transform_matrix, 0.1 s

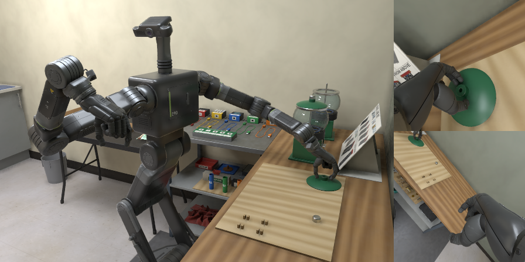R 261 -508 404, 0 0 -100, 88 48 0, 36, tips 15 12 125, 15 81 126, 6 44 74, -10 41 66, -21 39 60. L 613 329 43, 0 0 -100, -91 -42 0, 43, tips 15 -18 124, 24 -76 125, 6 -76 125, -10 -40 66, -21 -40 60. Base. Camera 938 -1013 718, -58 75 -33, 80 60 -2
right matrix: -0.480 0.877 0.000 0.261 0.877 0.480 0.003 -0.508 0.003 0.001 -1.000 0.404; gripper: 0.036; thumb: 0.015 0.012 0.125; index: 0.015 0.081 0.126; middle: 0.006 0.044 0.074; ring: -0.010 0.041 0.066; little: -0.021 0.039 0.060
left matrix: 0.418 -0.908 0.003 0.613 -0.908 -0.418 -0.002 0.329 0.003 -0.002 -1.000 0.043; gripper: 0.043; thumb: 0.015 -0.018 0.124; index: 0.024 -0.076 0.125; middle: 0.006 -0.076 0.125; ring: -0.010 -0.040 0.066; little: -0.021 -0.040 0.060
base: 0.000 0.000 0.000

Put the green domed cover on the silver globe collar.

right matrix: -0.480 0.877 -0.001 0.262 0.877 0.480 0.003 -0.508 0.003 0.001 -1.000 0.404; thumb: 0.016 0.011 0.125
left matrix: 0.418 -0.908 0.003 0.612 -0.908 -0.418 -0.002 0.330 0.003 -0.002 -1.000 0.043; gripper: 0.042; thumb: 0.015 -0.020 0.124; index: 0.024 -0.073 0.125; middle: 0.006 -0.074 0.125; little: -0.021 -0.040 0.059
